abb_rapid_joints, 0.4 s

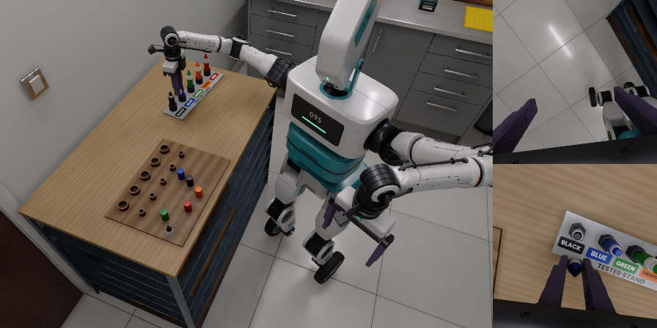R joints -44 70 69 91 -104 112 -142, 253 -645 129, 0 1 -100, -84 -55 -1, 24. L joints -17 130 35 103 130 -93 32, 388 327 308, 0 0 -100, 0 -100 0, 128. Torso joints 382. Base. Camera 865 448 1129, -43 -46 -78, -74 67 1
T_ROB_R: MoveAbsJ [-44.2,70.1,68.7,91.2,-104.3,112.3,-141.7], vmax, fine, tool0;
T_ROB_R: g_MoveTo 24.1;
T_ROB_L: MoveAbsJ [-17.0,129.7,35.5,102.6,129.7,-92.9,32.0], vmax, fine, tool0;
T_ROB_L: g_MoveTo 128.0;
Set_torso [381.7];
Set_base [0.0,0.0,0.0];

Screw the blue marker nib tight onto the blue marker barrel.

T_ROB_R: MoveAbsJ [-46.6,69.4,76.3,80.5,-110.2,114.1,-166.1], vmax, fine, tool0;
T_ROB_R: g_MoveTo 19.5;
T_ROB_L: MoveAbsJ [-17.1,129.7,35.5,102.6,129.6,-92.9,32.0], vmax, fine, tool0;
